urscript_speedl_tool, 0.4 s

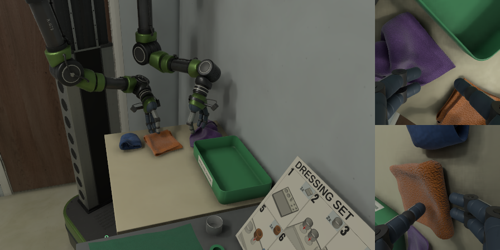R -119 707 1154, 27 81 -52, -37 59 72, 33, tips 0 -25 146, 12 24 147, -12 24 147. L 55 658 1112, 0 100 0, -57 0 -82, 45, tips 0 32 146, 12 -31 147, -12 -31 147. Base. Camera 1564, 1 50 86, 100 -2 0

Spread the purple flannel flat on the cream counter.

speedl(in_tool([0.090, -0.079, -0.074, -0.93, 0.00, 0.00]), a=5) # right
rq_move(190) # right
set_thumb([0.000, 0.000, 0.000]) # right
set_index([0.000, 0.000, 0.000]) # right
set_middle([0.000, 0.000, 0.000]) # right
speedl(in_tool([0.000, 0.001, 0.000, 0.00, 0.00, 0.00]), a=5) # left
rq_move(163) # left
set_thumb([0.000, 0.000, 0.000]) # left
set_index([0.000, 0.000, 0.000]) # left
set_middle([0.000, 0.000, 0.000]) # left
set_base([0.000, 0.000, 0.000])
